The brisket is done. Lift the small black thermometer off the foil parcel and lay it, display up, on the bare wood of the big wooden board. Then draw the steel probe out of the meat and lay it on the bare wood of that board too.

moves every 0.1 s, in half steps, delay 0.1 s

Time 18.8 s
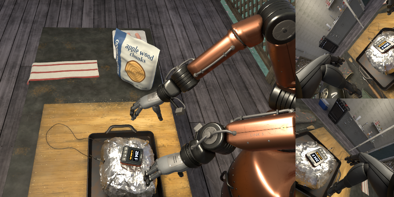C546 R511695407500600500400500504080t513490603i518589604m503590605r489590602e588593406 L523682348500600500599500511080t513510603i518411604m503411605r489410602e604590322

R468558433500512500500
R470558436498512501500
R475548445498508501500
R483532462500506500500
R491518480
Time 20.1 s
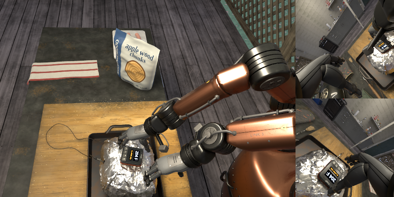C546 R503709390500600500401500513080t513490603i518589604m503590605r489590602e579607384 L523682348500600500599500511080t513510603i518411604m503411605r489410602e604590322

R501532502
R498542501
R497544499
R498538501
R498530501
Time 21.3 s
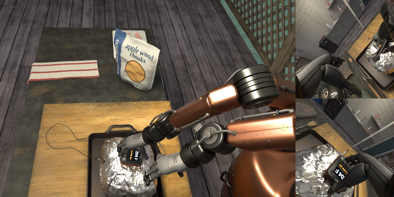C546 R502722391500600500401500513080t513491604i518588605m503589605r489589602e574617376 L523682348500600500599500511080t513510603i518411604m503411605r489410602e604590322

Ri500494501m500495500r500495500
R500500500t500506500i500494500m500495500r500495500
Rt500506500m500495500r500495500
Rt500501500i500501500m500495500r500495500
Rt500504501i500498501m500499500r500499500
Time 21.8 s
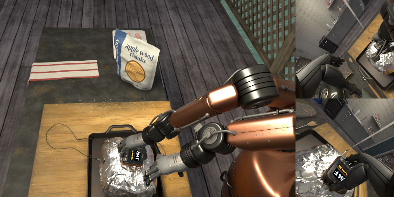C546 R502722391500600500401500513073t513496604i518582605m503582605r490581602e574617376 L523682348500600500599500511080t513510603i518411604m503411605r489410602e604590322

Rt500512502i500493501m500498500r500499500
Rt500520501i500490501m500497500r500498500
Rt500521501i500489501m500495500
Rr500497500
hold
Rt499519501r500496501
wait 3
R500488500r501498500
R500468500
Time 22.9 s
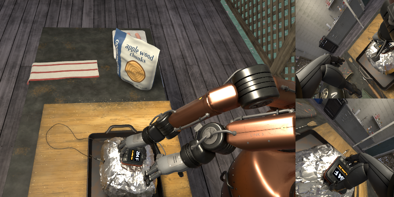C546 R502722391500600500401500513071t513497605i518581605m503582605r489581602e574617376 L523682348500600500599500511080t513510603i518411604m503411605r489410602e604590322

R502454499
R502452499
R500464500
hold
R500496500
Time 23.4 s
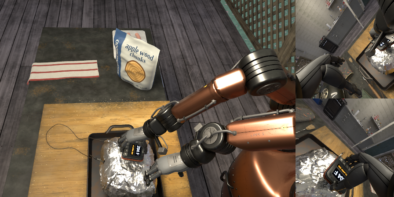C546 R502712391500600500401500513071t512498605i518581605m503582605r490582602e578609382 L523682349500600500599500511080t513510603i518411604m503411605r489410602e604590322

R500498500
L502498499
R506498513
R517500530t501519501i499489501r499497500
R527502554e504496501
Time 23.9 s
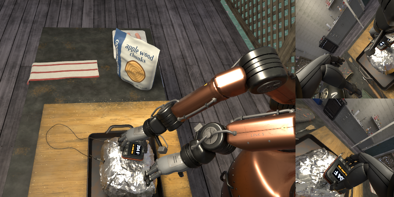C546 R502712392500600500401500513071t512498605i518581605m503582605r490582602e578609383 L523682348500600500599500511080t513510603i518411604m503411605r489410602e604590322

R537502576e504494505
R545504588e500492517
R547502592e495492527
R547502592e492492532
R546504590e488494540
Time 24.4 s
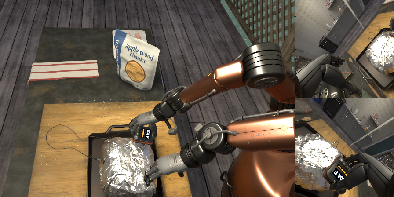C546 R514713414500600500401500513071t513498605i517581605m503581605r489581602e577606388 L523681348500600500599500511080t513510603i518411604m503411605r489410602e604590322

R546504590r500496501e486498545
R544504591
R544512591
R545522586t500519501r500498500
R540536579e463536545
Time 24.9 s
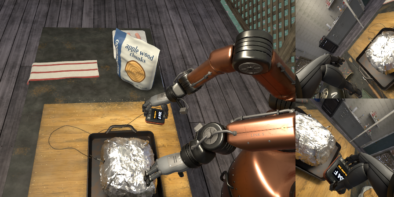C546 R526716439500600500401500513071t513498605i517581605m503581605r489581602e572608402 L523681348500600500599500511080t513510603i518411604m503411605r489410602e604590322

R537552570
R530566555
R521578542
R515586531e452590525
R514588523t499518500r501497500e458594519
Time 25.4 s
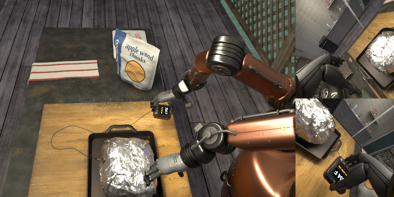C546 R534730454500600500401500513071t513498605i517581605m503581605r489581602e561622411 L523681348500600500599500511080t513510603i518411604m503411605r489410602e604590322

R512582517e469586519
R509570514e478572522
R505554509498502501500e486554513
R503536503
R502520499500500500500
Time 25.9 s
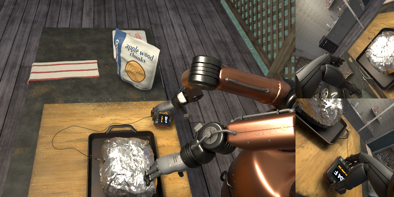C546 R536752459500600500401500514071t513498604i517581605m503581605r490581602e553645416 L523682349500600500599500510080t513510603i518411604m503411605r489410602e604590322

hold
hold
hold
Rt500514501i500492501m501497500
Rt500505500i500497500m500499500r500499500
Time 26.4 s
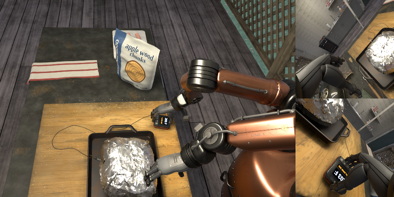C546 R536753459499600500401499514071t512497604i517581605m503581605r490581602e553646416 L523681348500600500599500511080t513510603i518411604m503411605r489410602e604590322

Rt500499500i500501500m500501500r500501500
Rt500497500i500503500m500503500r500504500
Rt500495500m500505500r500505500
Rt500493499i500506499m500508500r500506500
Rt500495499m500506500r500505500
Rt500498499i500504499m500503500r500504500
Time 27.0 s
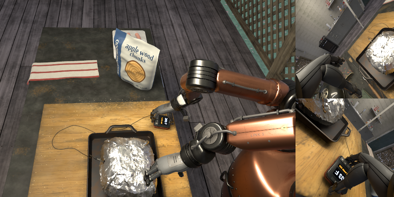C546 R536754459500600500401500514080t512491604i517585605m503587605r490586602e553646416 L523682348500600500599500511080t513510603i518411604m503411605r489410602e604590322

hold
hold
hold
hold
R500496500
R500476500
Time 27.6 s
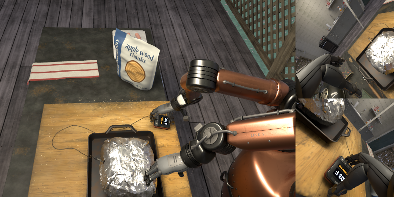C546 R536754459500600500401500514080t512489603i517589604m503590605r490590602e553646416 L523681348500600500599500511080t513510603i518411604m503411605r489410602e604590322

R500452500
R500428500
R500414500e526420489
R500426500e525434487
R500450500
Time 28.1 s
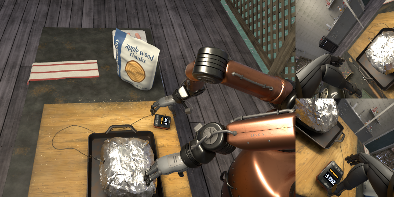C546 R536737459500600500401500514080t512489603i517589604m503590605r490590602e558628414 L523681348500600500599500511080t513510603i518411604m503411605r489410602e604590322

R501474502
hold
R500500500
hold
hold
hold
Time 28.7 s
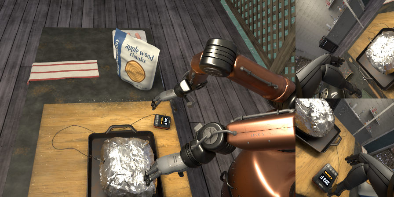C546 R536733459500600500401500514080t512489603i517589604m503590605r490590602e560625414 L523681348500600500599500511080t513510603i518411604m503411605r489410602e604590322

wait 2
Rm500496500r500499500
Ri498500500m500476497r500485501
Ri496500500m501455481r500458491
Ri496500500m502455467r502447467
Rm502473462r502463457
Rm501490475r502485467
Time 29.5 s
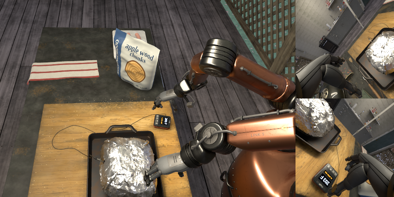C546 R536733459500600500401500514064t512489603i514589604m504541580r490539582e560625414 L523681348500600500599500511080t513510603i518411604m503411605r489410602e604590322

hold
Rr500499494
Rm500500499r500500496
hold
hold
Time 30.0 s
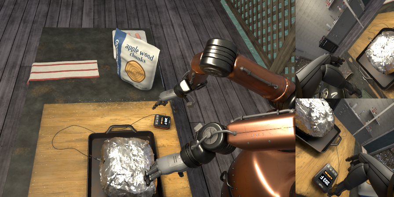C546 R536733459500600500401500514061t512489603i513589604m505537562r492533556e560625414 L523682348500600500599500511080t513510603i518411604m503411605r489410602e604590322

hold
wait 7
R493488492504494501500t500510502i499495501
R486476484507486502500t500518502i499489502
R478460472510478503500t501517501i500488501
R471450464514474504500t500512500i500487500
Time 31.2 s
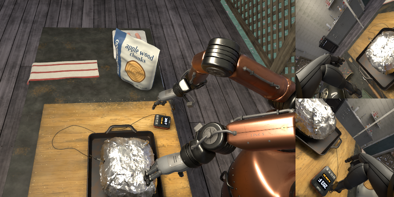C546 R533728456499600504400498504041t512504605i512579606m505537562r492533556e562621411 L523682348500600500599500511080t513510603i518411604m503411605r489410602e604590322

R467444459516470503500t500512500i500490500e525462451
R466442457516468503500t500515500i500489500e528462452
R464442457516468503500i500488500e532462457
R464442457516468503500t500505500i500488500
R462446456516468503500t500502500i500494500
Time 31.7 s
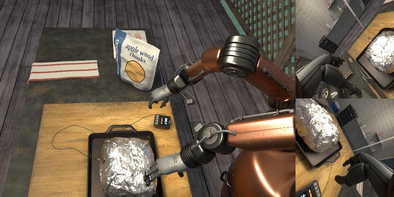C546 R523712444492598518403497474016t513520605i512561606m505537562r492533556e570611399 L523682348500600500599500511080t513510603i518411604m503411605r489410602e604590322

R461450454516468505500t500499500
R457460449516468505500t501506499i501494499m500500499r500501499
R454466446516470503500t500502499i500496499m500501500e517496463
R450476441516468503500t501507498i501491498m500500499r500500499
R447482438516468503500t500499500i500502500m500500501r500500501
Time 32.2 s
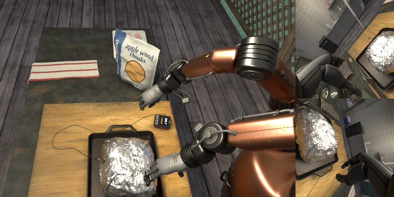C546 R512702432483594529414500449010t513523604i513555605m505537562r492534555e576607392 L523682348500600500599500511080t513510603i518411604m503411605r489410602e604590322

R446486436516468503500
R446488436516468505500t499497501e499518466
R446488436516468505500e495522468
R446488434516468503500e495522472
R444488437516470503500e492522477
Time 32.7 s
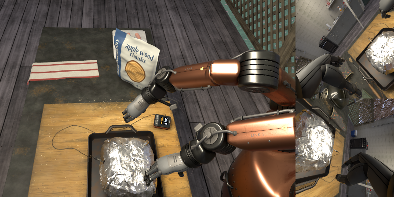C546 R496698415470588536434508426012t513522604i513557605m505537563r492534556e576611383 L523681348500600500599500511080t513510603i518411604m503411605r489410602e604590322

R445488439514470504500e490526478
R447488438514468504500
R447488438516468505500
R448488442516470503500
R454490446514472504500
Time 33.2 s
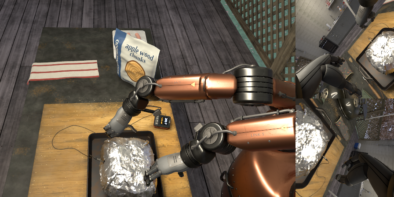C546 R479694396455581538460520411012t512522604i513557605m505537563r492534556e572620377 L523682348500600500599500511080t513510603i518411604m503411605r489410602e604590322

R467492461510480503500
R479494476505488502500
R490496489503494501500
hold
hold
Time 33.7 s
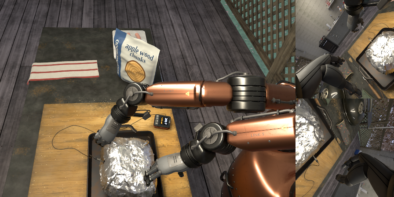C546 R474693390450578537470525408012t512522604i513557605m505537563r492534556e570624376 L523682348500600500599500511080t513510603i518411604m503411605r489410602e604590322

hold
R500502500 L500502500
R500512500e499514498 L500514500e500514500
R500528500e499530498 L501528502e500530500
R502540499e499540498 L502540499e500540500
R500548500e498544501 L500548500e498542505
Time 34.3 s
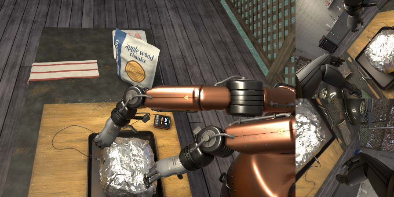C546 R474699390450578537470524408012t512522604i513557605m505537563r492534556e570629376 L523687348500600500599500511080t513510603i518411604m503411605r489410602e604595322

R500548500e498544501 L500548500e496544506
R501542502e500542500 L501542502e500542500
R503540501e500542500 L502540499e500542500
R502542499e500542500 L502542499e500542500
R500540500e500542500 L500540500e500542500
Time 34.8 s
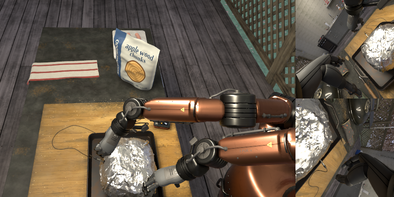C546 R474711390450578537470524408012t512522604i513557605m505537563r492534556e570639376 L523699348500600500599500511080t513510603i518411604m503411605r489410602e603605323

R500540500e500542500 L500540500e500542500
R500540500e500540500 L500540500e502540499
R502538499e500540500 L502538499e501540497
R500530500e502536499 L502530499e504538494
R500516500e503526501 L500518500e506528494
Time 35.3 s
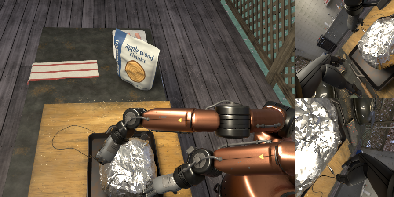C546 R474723390450578537470524408012t512522604i513557605m505537563r492534556e570652376 L523711348500600500599500511080t513510603i518411604m503411605r489410602e603618322

Re502510499
hold
hold
hold
hold
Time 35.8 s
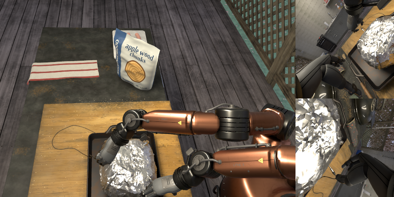C546 R474723390450578537470524408012t512522604i513557605m505537563r492534556e570654375 L523711348500600500599500511080t513510603i518411604m503411605r489410602e604619322

R497514503
R494528506
R490534508
R489534506
R491530505
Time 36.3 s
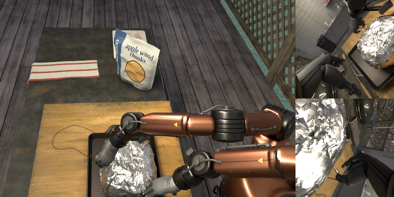C546 R471730391450578537470525408012t512522604i513557605m505537563r492534556e567658377 L523712348500600500599500511080t513510603i518411604m503411605r489410602e604619322

R491526505
R495516504
hold
hold
hold
hold
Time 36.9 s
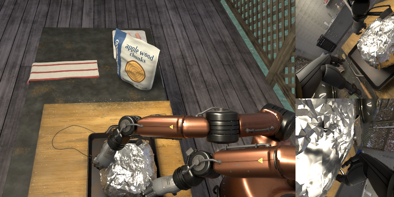C546 R470733392450578537470525408012t512522604i513557605m505537563r492534556e565660378 L523711348500600500599500511080t513510603i518411604m503411605r489410602e604619322

R504494499t500505500i499497500
R506490498
R504492499i500497500
Rt500504500i500496500
hold
Rt500503500i500496500
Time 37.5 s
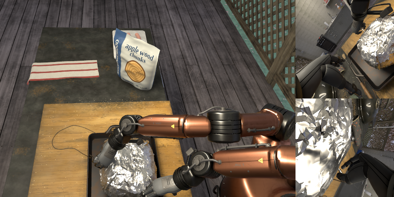C546 R471732392450578537470524408004t513528604i513553605m505537563r492534556e566659378 L523712348500600500599500511080t513510603i518411604m503411605r489410602e604619322

Rt500504500i500496500
Ri501496500
Rt500504500i501496500
Rt500499500i501496500
Rt500502499i500498499m500500499r500500499
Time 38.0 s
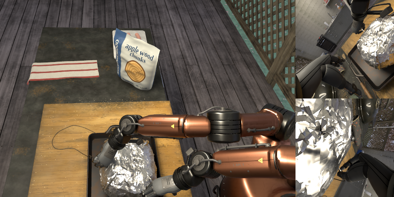C546 R471732391450578537470524408000t513530605i514548606m505537563r492534556e566659378 L523712348500600500599500511080t513510603i518411604m503411605r489410602e604619322

Rt500503499m500500498r500500498
Rt501505499i500498499m500500497
Rt501506499i501496499r500500498
R500500500499496504500t501510497i501491497m500500498r500500498
R501500502501494508500t501514495i502486495m500500497r500500498
R496498501t501515495r500500498
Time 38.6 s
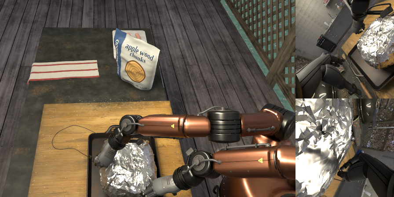C546 R471732392448577536471524407000t513532604i513547605m505537559r492534553e566658378 L523712348500600500599500511080t513510603i518411604m503411605r489410602e604619322

R488494502501498504500m500500497r500500498
R480492505502498506500r500500498
R475488507503498509500m500500498r500500498
R470486506505498513500
R466486505508498518500m500500498r500501498
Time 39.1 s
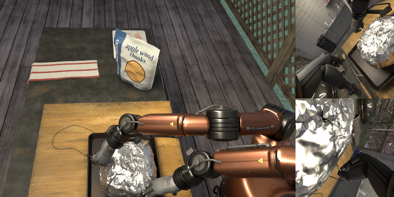C546 R466730393442573537471524407000t513534604i514545605m505537556r492534550e565659379 L523712348500600500599500511080t513510603i518411604m503411605r489410602e604619322

R465490508511498519500t501508497i501493498
R465490508511496519500i501493497m500501498
R470490506509496520500t502506498i501494498m500500499
R478488503508496516500t502508497i502492497
R486492503505498509500t502509496i502491496m500500501
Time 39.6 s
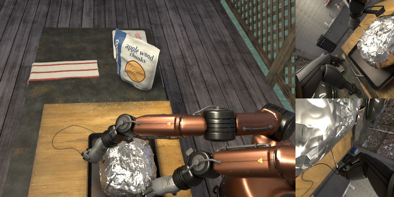C546 R457726394429557541469527409000t512536604i514544605m505537553r492535548e564662380 L523712348500600500599500511080t513510603i518411604m503411605r489410602e604619322

Rt502511496i502489496r500501500
Rt502512496i501489495m500501500r500501499
Ri501488495m500500499
hold
Rt502506497i501494497m500499501r500499501
Rt501494500i499505500m500499505r500499504
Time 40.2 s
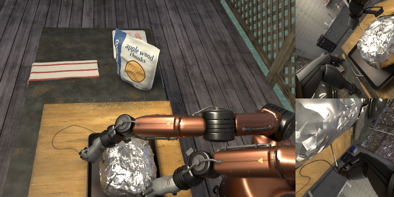C546 R456725395428555541469528409000t511536604i514543605m505537554r492536548e563662380 L523712348500600500599500511080t513510603i518411604m503411605r489410602e604619322

Rt501487500i498513500m500499507r500497506
Rt501487501m500500506r500498506
Ri499509501m500500504r500499505
hold
hold
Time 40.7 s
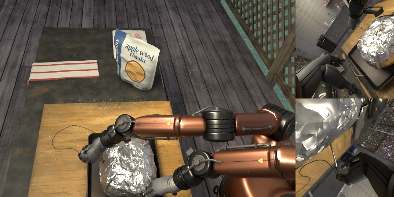C546 R456725395428555541469528409011t513523605i513556605m505537561r492533555e563662380 L523712348500600500599500511080t513510603i518411604m503411605r489410602e604619322

Rm500500501
hold
R502500499
R508502499499502496500
R516504499495506491500
R525506498493508486500e507496489
R527510497492508484500
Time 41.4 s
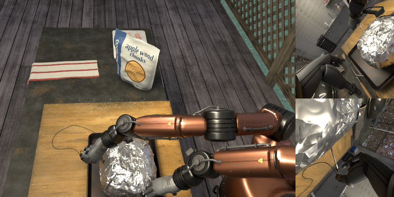C546 R459726394433561542468527409012t513522605i513557606m506537562r492533556e564661379 L523712348500600500599500511080t513510603i518411604m503411605r489410602e604620322

R519514500495506485500
R508514504497504491500
hold
hold
hold
